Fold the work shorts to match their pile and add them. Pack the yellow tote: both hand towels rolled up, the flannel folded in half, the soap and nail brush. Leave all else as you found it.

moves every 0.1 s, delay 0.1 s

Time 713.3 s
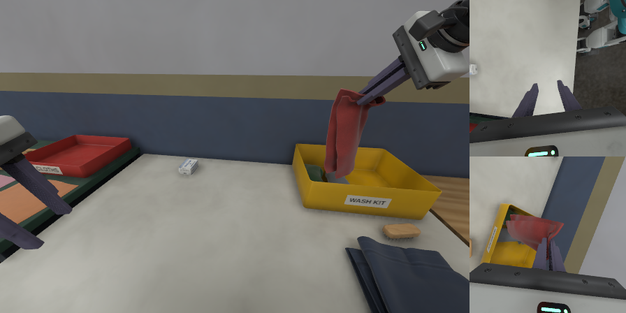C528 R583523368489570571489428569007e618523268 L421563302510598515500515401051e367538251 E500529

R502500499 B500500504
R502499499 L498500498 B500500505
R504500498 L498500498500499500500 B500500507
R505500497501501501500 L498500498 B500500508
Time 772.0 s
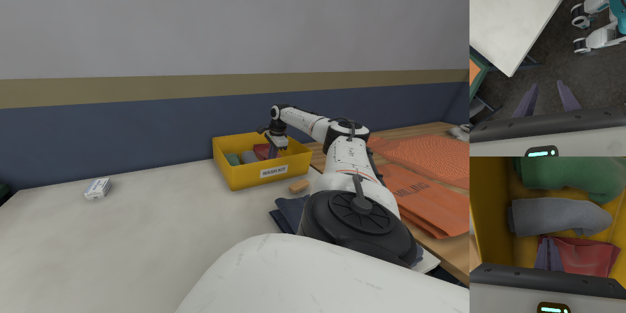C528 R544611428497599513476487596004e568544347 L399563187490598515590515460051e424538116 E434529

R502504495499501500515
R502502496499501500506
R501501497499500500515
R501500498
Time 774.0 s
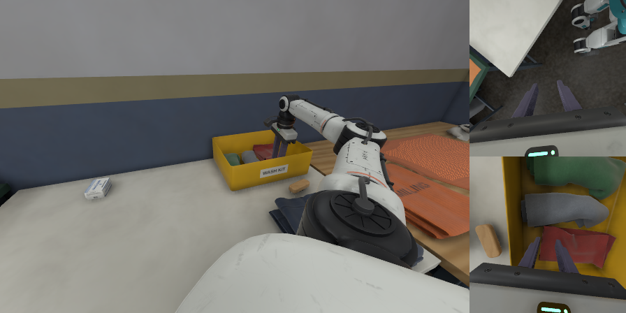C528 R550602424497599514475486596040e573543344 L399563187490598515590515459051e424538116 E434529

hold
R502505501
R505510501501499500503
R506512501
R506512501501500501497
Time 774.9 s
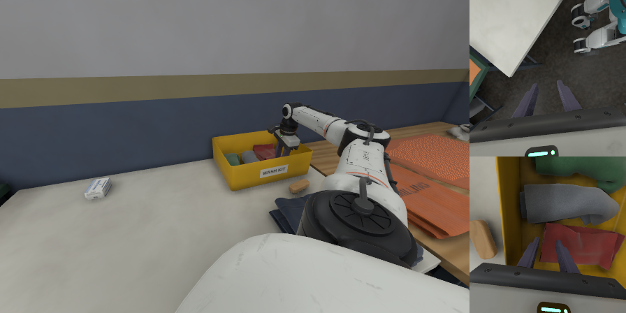C528 R553609425496599515474484595043e575544342 L399563186490598515590515460051e424538116 E434529

R501507500
R501506500500500500500
R501506501
R501506501500500500496
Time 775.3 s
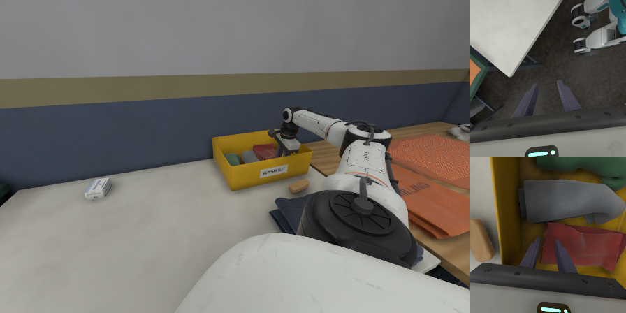C528 R554612425496599516474484595037e575544342 L399563186490598515590515460051e424538116 E434529

R500504501
R500502501500500500497
R500502502
R499502503500500500495
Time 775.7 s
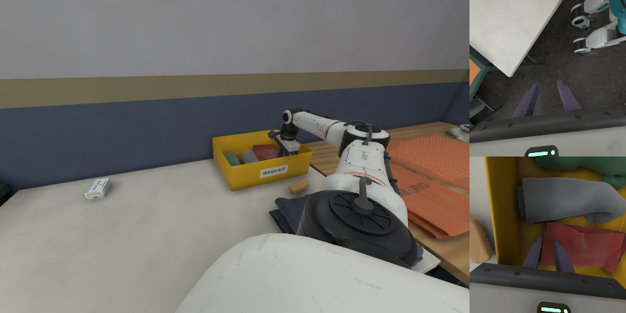C528 R554613426496599516475484595030e575544342 L399563187490598516590515460051e424538116 E434529

hold
R500502502499500500496
R500502503
R499502503500500499495
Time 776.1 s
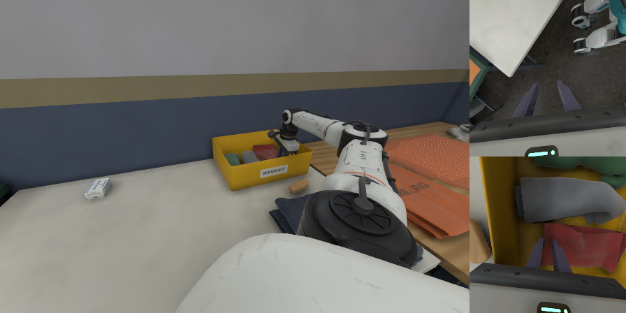C528 R554613427495599516475484595022e574544343 L399563187490598515590515460051e424538116 E434529

hold
R500502502500500500496
R499502503
R499503502499500500496
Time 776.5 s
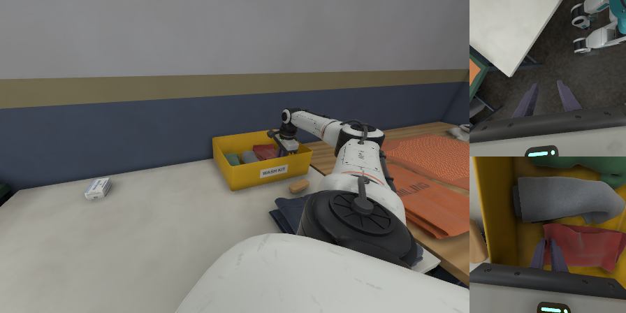C528 R554613428496599516475483595014e573544344 L399563187490598515590515460051e424538116 E434529

R499503502
R500503502
hold
hold
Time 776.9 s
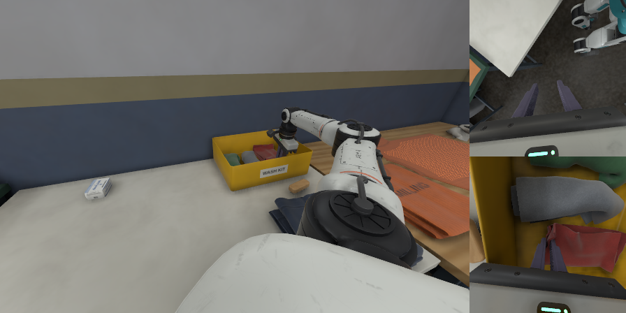C528 R554613429496599516475484595011e572544345 L399563187490598516590515460051e424538116 E434529

R500503501500500500496
hold
hold
hold
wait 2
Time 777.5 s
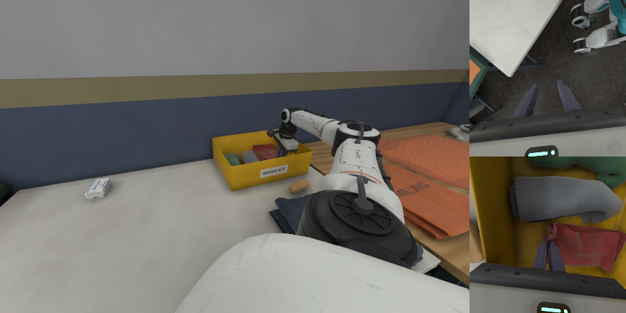C528 R553613429495599516475483595007e572544345 L399563187491598516590515460051e424538116 E434529

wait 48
R501501499499499499500
R501499498498499499500
R502498497498499499500
R502497497498499499500
R503498496498499499500
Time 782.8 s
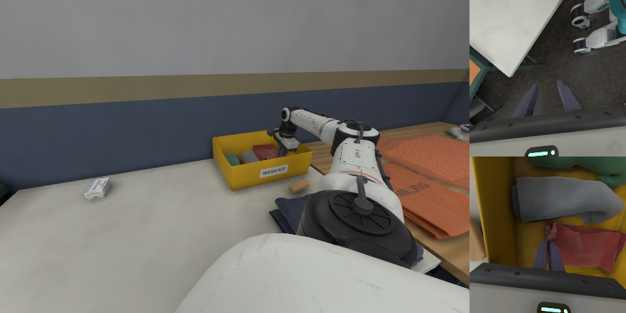C528 R554612428496599514474485595006e571544345 L399563186491598515590515460051e424538116 E434529

R504499495497499499490
R505500494497499499500
R504500494497499499500
R505500494497499499500
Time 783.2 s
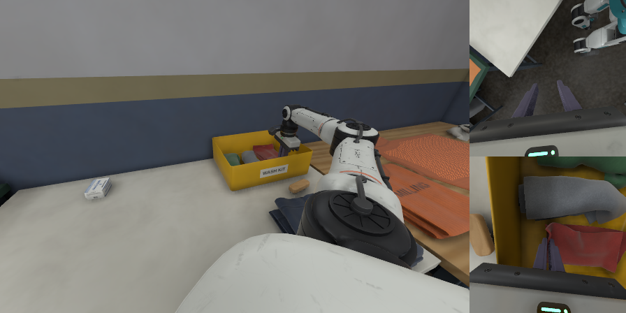C528 R555612426497599510472489595005e571544345 L399563186490598515590515460051e424538116 E434529

R505500494497498499500
R505500494497498499500
R505500494497499499500
R505500493497499499500
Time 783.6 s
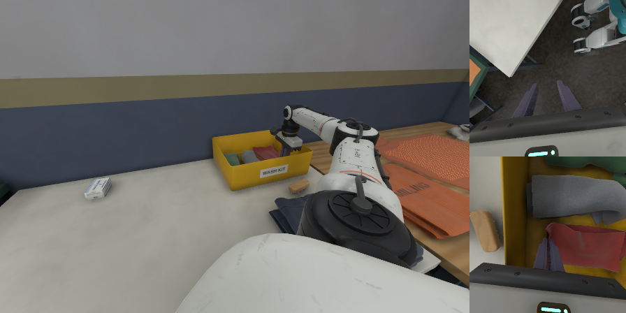C528 R558612423498600506470494595005e571544345 L399563187490598515590515459051e424538116 E434529

R504500493497499499500
R505500494497498499500
R505501494497498499500
hold
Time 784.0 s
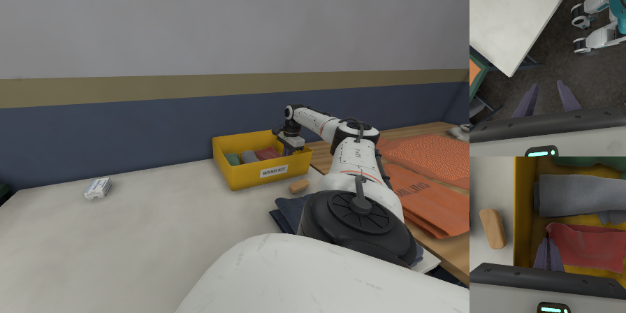C528 R560611421500600502468498595005e571543345 L399563187490598515590515459051e424538116 E434529

R501500499499500500500
hold
hold
R500500499500500500515
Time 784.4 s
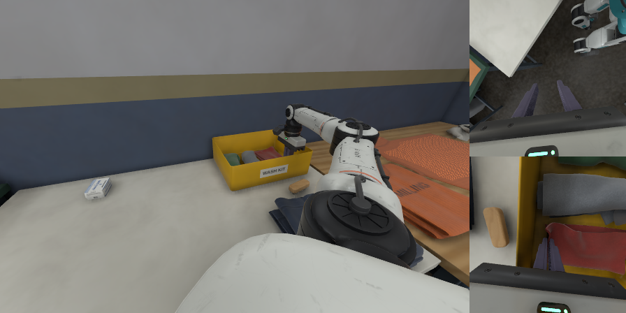C528 R560612420500600500468500595005e571543345 L399563186490598515590515460051e424538116 E434529

R500499499500500500510
R500499500
R500499500499500500517
hold
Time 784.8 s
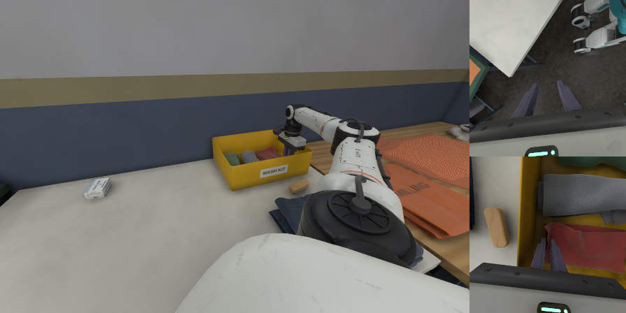C528 R560611420500600501468499595018e571543345 L399563186490598515590515460051e424538116 E434529

R500498500
R500494500
R500490500
R500488500
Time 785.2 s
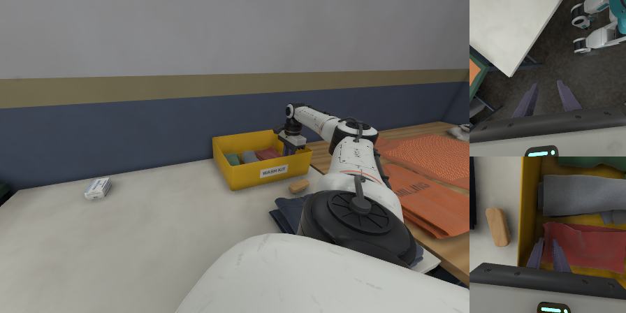C528 R560610420500600500468500595022e571543345 L399563186490598515590515460051e424538116 E434529

R500488500
R500489500
R500489500
R500488499
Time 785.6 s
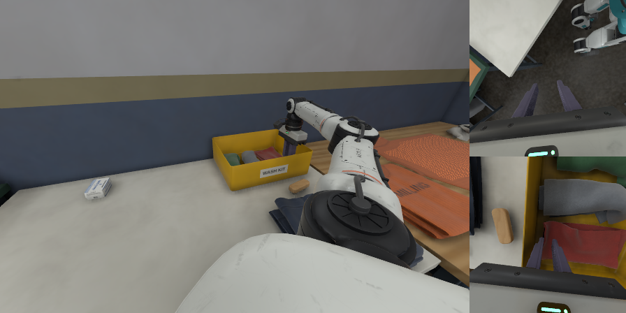C528 R560605420500600500468500595022e570543345 L399563186490598515590515460051e424538116 E434529

R500487499500500499506
R498483499501500500500
R496478500502499500504
R496475499
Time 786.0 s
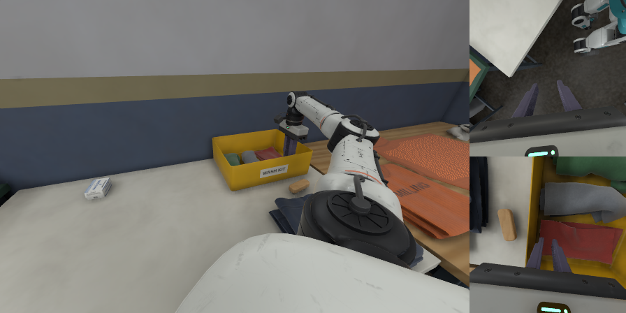C528 R560598419500600500468499595025e570542345 L399563186490598515590515460051e424538116 E434529

R496474499501500501500
R496475499501500501500
R496475499501500500504
R495475499502499500500
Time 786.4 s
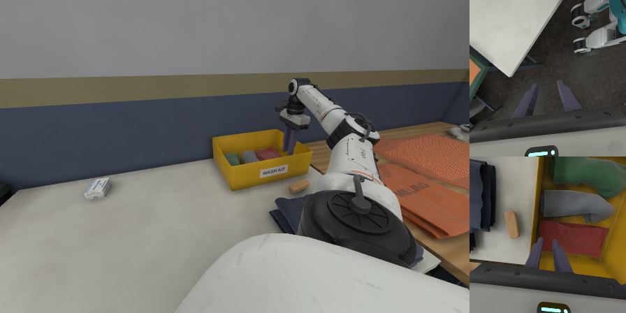C528 R558587419499600503467497594026e570541346 L399563186490598515590515460051e424538116 E434529

R496477499
R498486499
hold
hold
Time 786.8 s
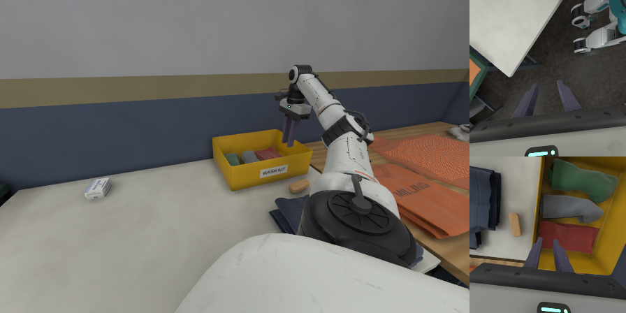C528 R557578419498600505466495594030e567541347 L399563187490598515590515459051e424538116 E434529

hold
R500500500
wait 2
R493504511503500502508
R487509523506500504516
R484511528507500505500
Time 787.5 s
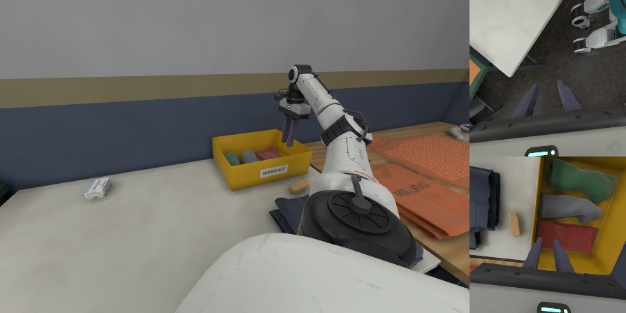C528 R556579420497600506467493594030e567541348 L399563187490598515590515460051e424538116 E434529

R485511528507499505523
R485510527508499505500
R484510527508500505508
R485510527507500505500
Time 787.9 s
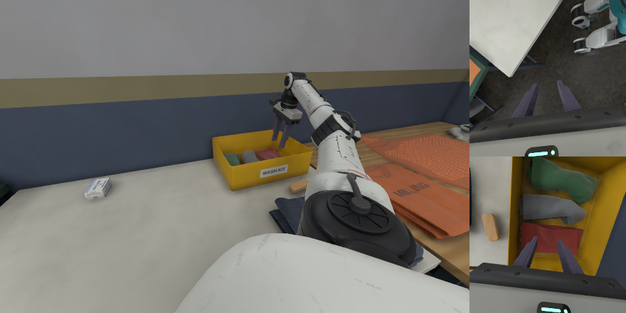C528 R549584432490598516467481592053e562541350 L399563186490598515590515460051e424538116 E434529

R485510528507499505507
R485509528508499505500
R486508526508500504500
R492505516
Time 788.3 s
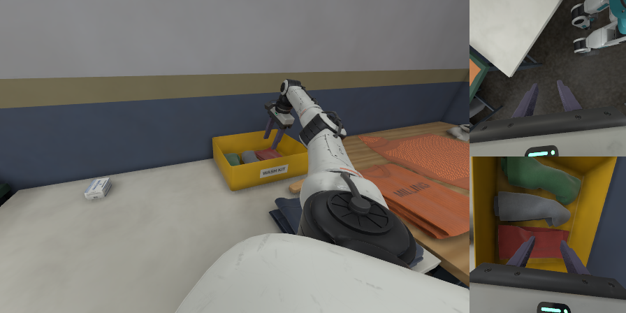C528 R542588444482595526468469590067e554541353 L399563186490598515590515460051e424538116 E434529

R497501506502500501500
R500499502
hold
R499500501500500500508
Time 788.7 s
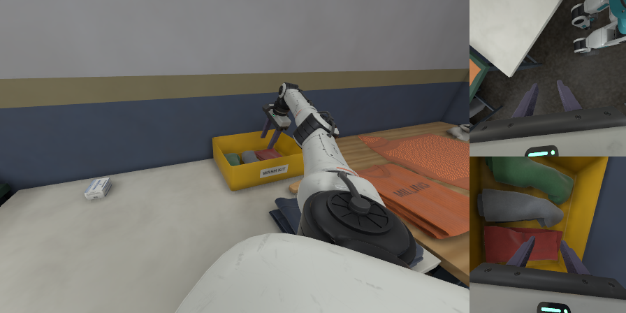C528 R540589448480593530469465588067e551541354 L399563186490598515590515460051e424538116 E434529

R496503508502500501500
R491505517505500503500
R489505516504499503500e473491506
R494503507502499501500e482492503
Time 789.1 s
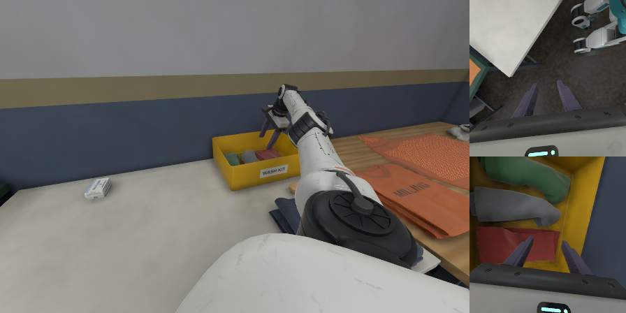C528 R538591452478592534469461587075e547540355 L399563187490598515590515460051e424538116 E434529

Re495498501
hold
hold
hold
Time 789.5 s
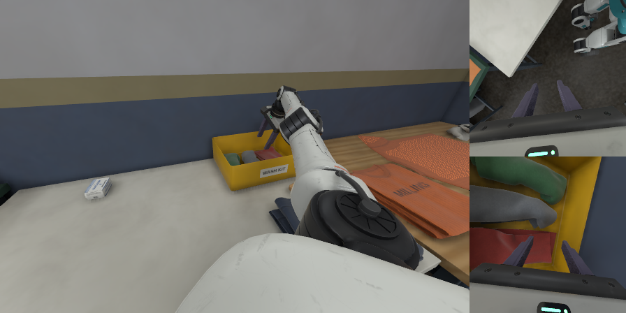C528 R537591454477591535469459586075e542538356 L399563186490598515590515459051e424537116 E434529

hold
hold
R496507502501499499496e508510499
R492513502502497499491e520518497
R490516500503496499500
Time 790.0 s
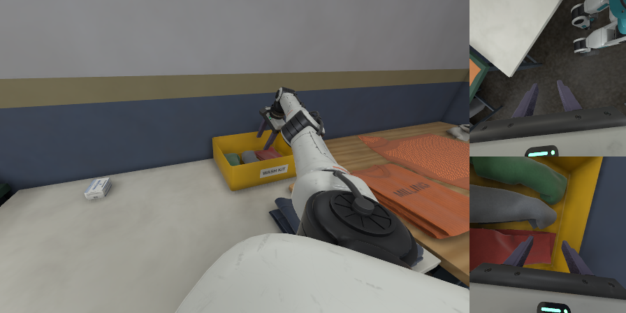C528 R536593454478591536468458585075e544540356 L399563187491598515590515459051e424538116 E434529

R490515498503495499487
R489515497502495498500
R489514498502495499500
R492513499501497499500
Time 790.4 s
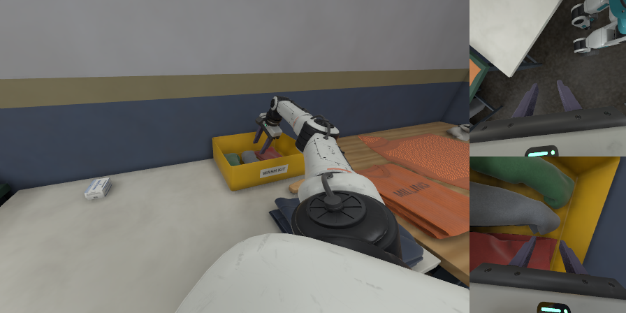C528 R531600454478590538461456581062e553544354 L399563187491598515590515459051e424538116 E434529

R496511499
R495509500
R496509500501500500500
R496509500501499499500
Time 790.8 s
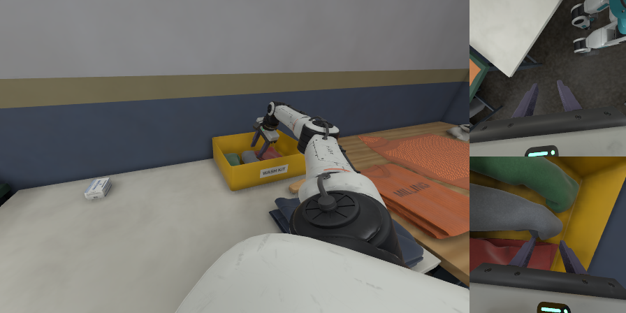C528 R529604454478590538459456580062e554545353 L399563186491598515590515460051e424538116 E434529

R497508500
R496509500500500499500
R496509500
hold
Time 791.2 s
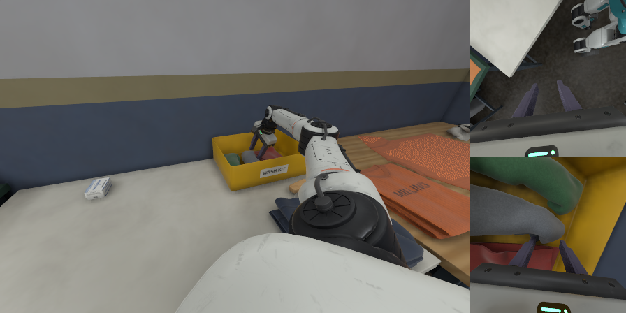C528 R527608454479590539458456579062e554545353 L399563186490598515590515460051e424538116 E434529

hold
hold
R499502501500500500495
R498502502500500500490
R498502503
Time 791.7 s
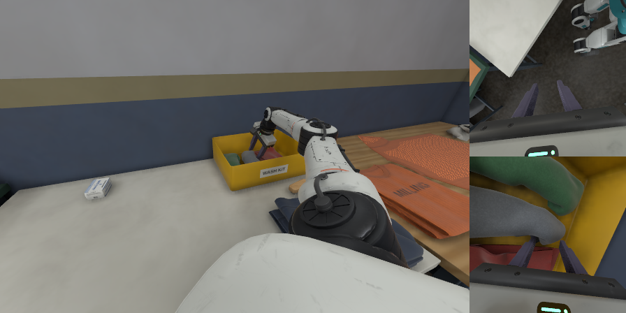C528 R527609454479590539458456579062e553546354 L399563187490598515590515460051e424538116 E434529

R498503503501500500484
R498503503
R499502503500500500494
R499501503
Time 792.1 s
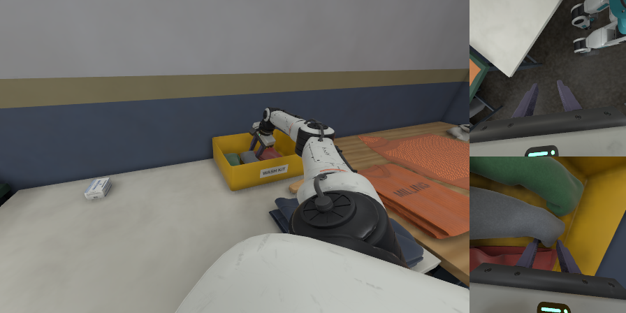C528 R526610455479590539458455579046e552547354 L399563186490598515590515459051e424538116 E434529

R498501503500500500495
R498501502
R498501502501500500495
R498501503
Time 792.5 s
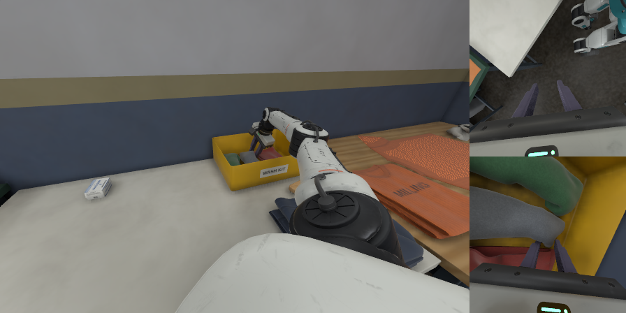C528 R525610456479590539458456579035e548548355 L399563186490598515590515460051e424538116 E434529

R499501503500500500495
R498501503
R499502502500500500494
R499502502
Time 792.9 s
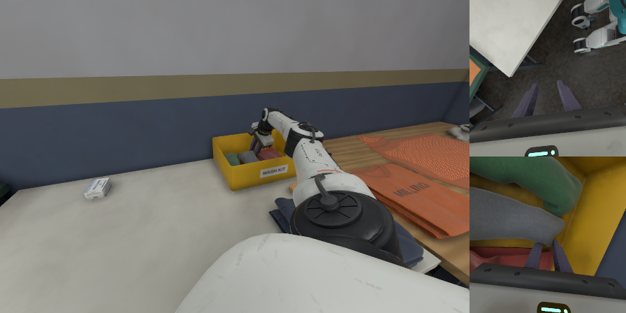C528 R525611457479590539458456579025e545549356 L399563186490598515590515460051e424538116 E434529

R499501503500500500495
R498501503
R498501503
hold
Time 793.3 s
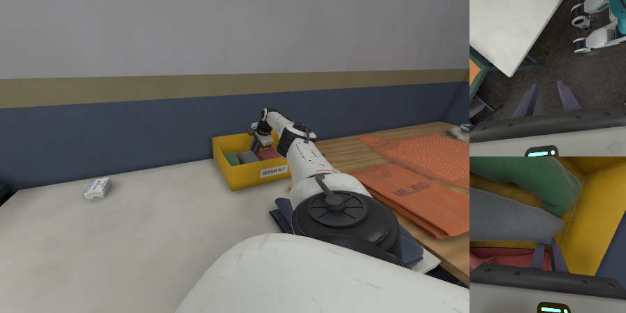C528 R524611458479590539458456579015e541549356 L399563186490598515590515460051e424538116 E434529

hold
hold
R501500500500500500494
hold
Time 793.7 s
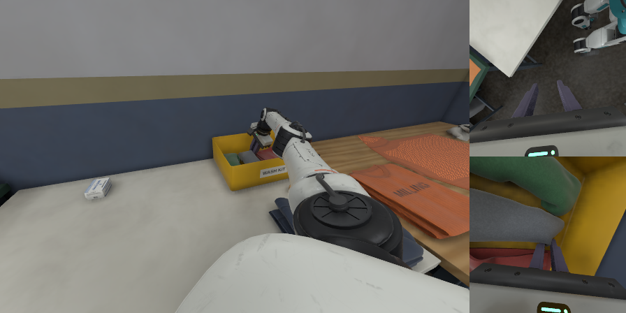C528 R524611458479590539458456579015e538549357 L399563187490598515590515459051e424538116 E434529

R500501500500500500494
hold
R500500500500500500495
R500500500500500500495
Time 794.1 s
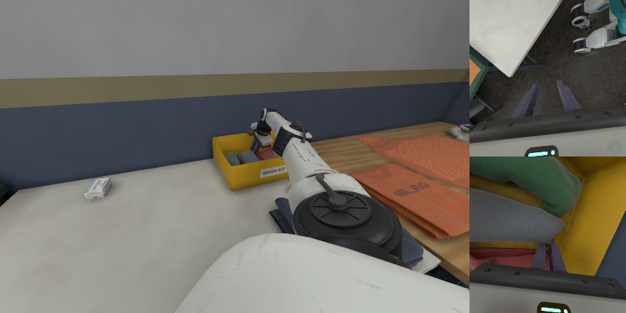C528 R524611458479590539458455579007e539549357 L399563187490598515590515460051e424538116 E434529

hold
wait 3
R500495502502501501500
R498489502505500502500
R498485501506500503500
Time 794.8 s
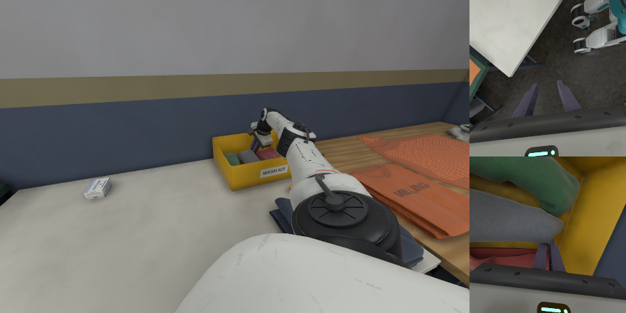C528 R524610459478589541458453578007e541549356 L399563186491598515590515459051e424538116 E434529

R497484500505500504500
R497485500505500503500
R497486500505500503500
R497485501505500504500
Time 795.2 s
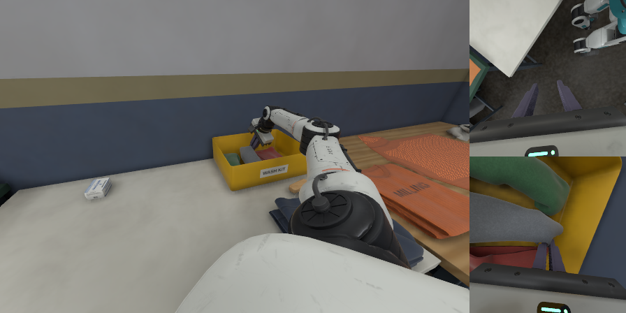C528 R523604459475584548460446574007e555545353 L399563186491598515590515460051e424538116 E434529

R498485501505500504500
R497487502506500504500
R497487503507501504500
R496487504508501504500
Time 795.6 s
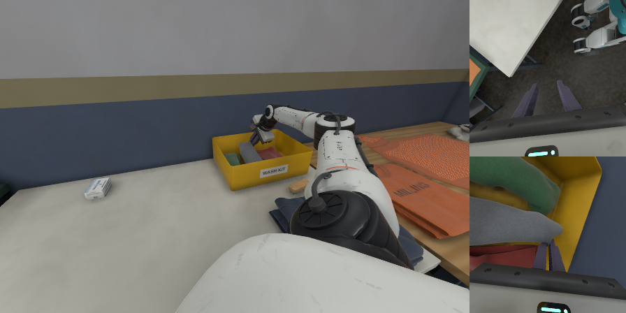C528 R521598459471578555464438569007e561540350 L399563186490598515590515460051e424538116 E434529

R496487503508501504500
R496487503508502504500
R497487504508502505500
R497487504508501505500
